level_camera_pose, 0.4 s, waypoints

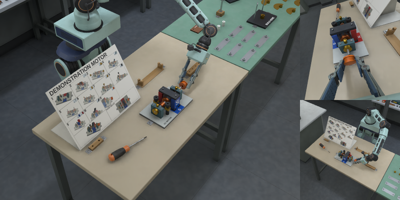R 177 1244 1372, -42 74 -53, -79 0 62, 38. Base. Camera 1301, 0 71 71, 100 0 0
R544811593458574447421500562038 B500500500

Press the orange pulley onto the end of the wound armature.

R544811593458574447421500562028
